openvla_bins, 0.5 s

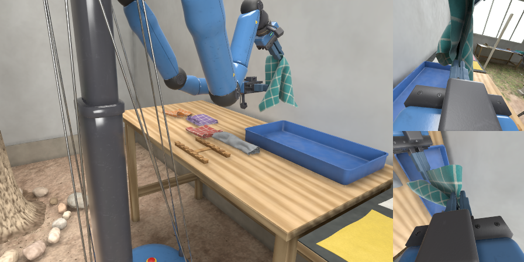R 319 -298 1124, 58 56 59, 61 -78 14, 10. L 297 -180 1202, 54 17 -82, -84 16 -52, 2. Base. Camera 478, 1 -95 -32

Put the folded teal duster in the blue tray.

128 107 121 128 128 128 16 128 108 121 128 128 128 10 128 128 128
